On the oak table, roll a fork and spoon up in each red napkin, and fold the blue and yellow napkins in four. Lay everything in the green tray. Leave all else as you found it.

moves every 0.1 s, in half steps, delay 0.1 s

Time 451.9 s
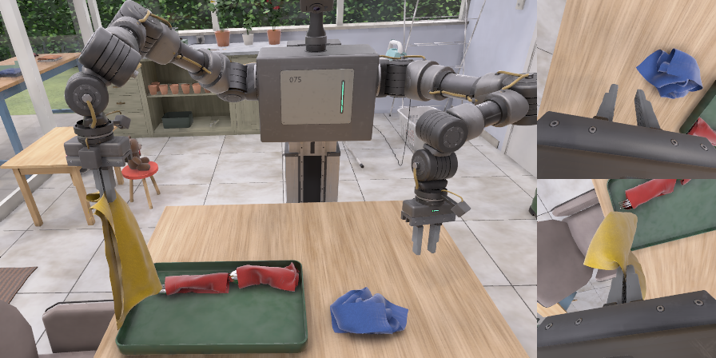C528 R409599419497600492600503495003e418526488 L584650433499598482402495480028e640567464

R435520484491498505500e473536496
R439522489493500504500
R447518489494500502500
R461514493494500502500e485522497
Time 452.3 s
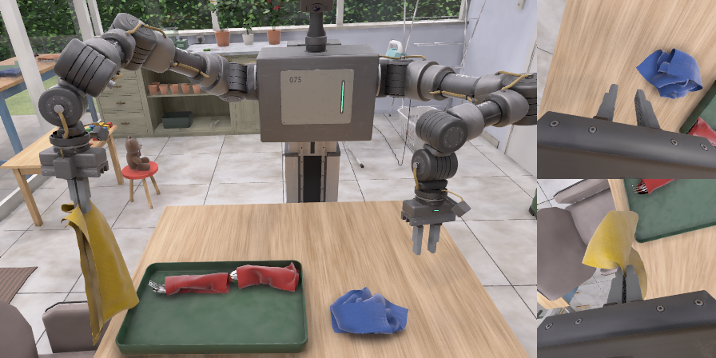C528 R396603416494599487600505496003e413532487 L584650433499598482402495480028e640567464

R473508496e487520497
R485504497
hold
hold
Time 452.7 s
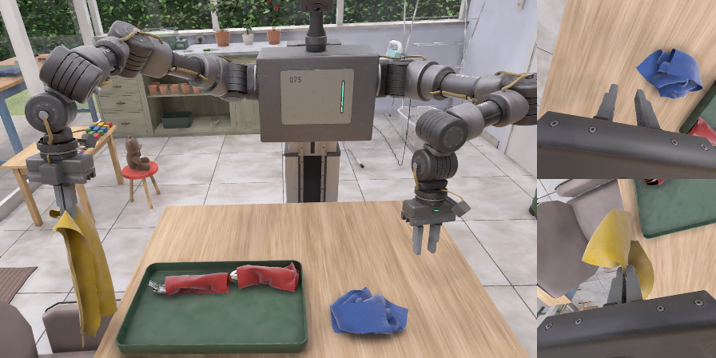C528 R390605415493598484600506495003e411536486 L584650433499598482402495480028e640567464

hold
R501500502
hold
hold
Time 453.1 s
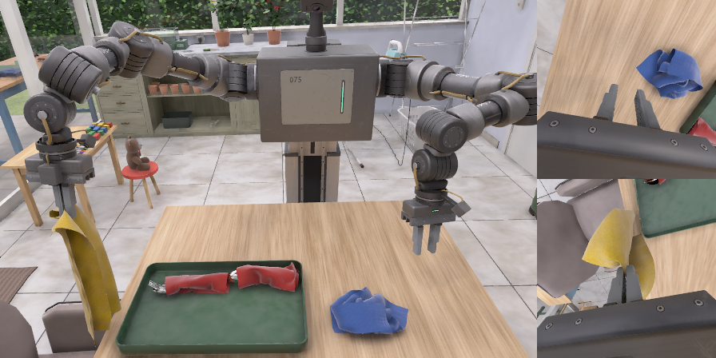C528 R390605414493598484600506495003e411536486 L584650433499598482402495480028e640567464

R500500500
hold
hold
hold
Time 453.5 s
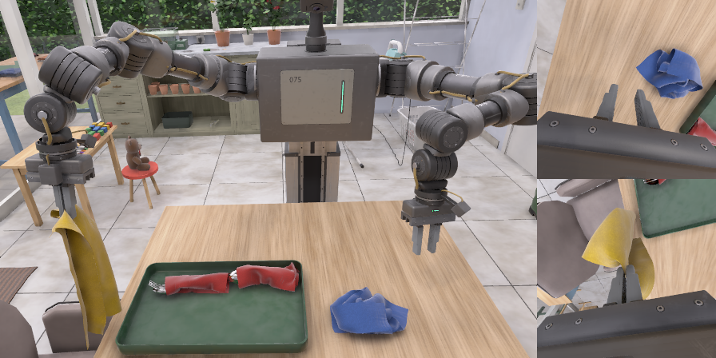C528 R390605415493599484600506495003e411536486 L584650433499598482402495480028e640567464

hold
hold
hold
hold
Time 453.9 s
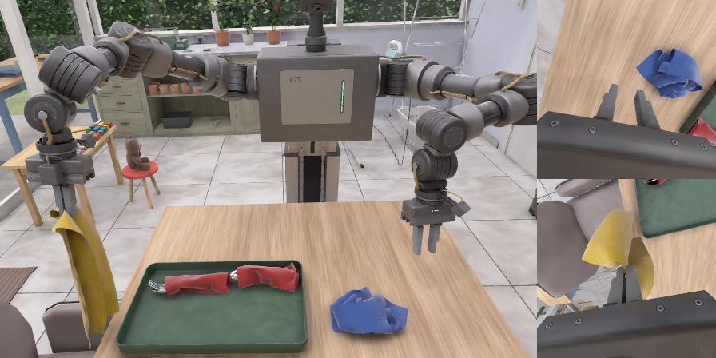C528 R390605415493599484600506495003e411536486 L584650433499598482402495480028e640567464

hold
hold
hold
hold
